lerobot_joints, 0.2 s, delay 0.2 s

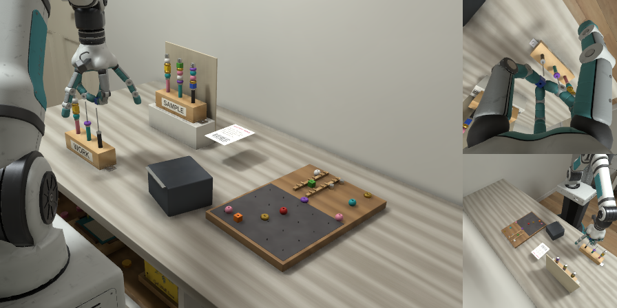R joints -49 36 78 -1 69 -30, 470 462 168, -1 -4 -100, 19 98 -4, 12, tips 0 -14 132, 90 -29 145, 9 12 132, -8 11 132, -89 -29 145. Torso joints 615. Base. Camera -110 -565 622, 64 62 -46, 71 -70 3
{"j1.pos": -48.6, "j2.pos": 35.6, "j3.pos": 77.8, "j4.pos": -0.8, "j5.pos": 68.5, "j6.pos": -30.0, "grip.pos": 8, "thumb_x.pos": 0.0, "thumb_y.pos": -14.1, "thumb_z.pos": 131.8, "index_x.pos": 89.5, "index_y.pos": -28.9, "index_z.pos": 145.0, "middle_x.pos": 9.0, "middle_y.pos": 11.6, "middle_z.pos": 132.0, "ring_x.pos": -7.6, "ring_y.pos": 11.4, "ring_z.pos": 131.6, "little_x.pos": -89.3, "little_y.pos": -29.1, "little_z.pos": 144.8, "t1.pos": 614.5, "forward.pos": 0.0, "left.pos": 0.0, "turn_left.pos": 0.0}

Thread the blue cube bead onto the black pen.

{"j1.pos": -48.7, "j2.pos": 35.7, "j3.pos": 77.9, "j4.pos": -0.7, "j5.pos": 68.2, "j6.pos": -29.7, "grip.pos": 0, "thumb_x.pos": 0.0, "thumb_y.pos": -9.8, "thumb_z.pos": 129.3, "index_x.pos": 89.2, "index_y.pos": -28.7, "index_z.pos": 145.2, "middle_x.pos": 4.6, "middle_y.pos": 6.0, "middle_z.pos": 127.0, "ring_x.pos": -5.2, "ring_y.pos": 8.4, "ring_z.pos": 129.5, "little_x.pos": -90.0, "little_y.pos": -29.0, "little_z.pos": 144.9, "t1.pos": 614.5, "forward.pos": 0.0, "left.pos": 0.1, "turn_left.pos": 0.0}
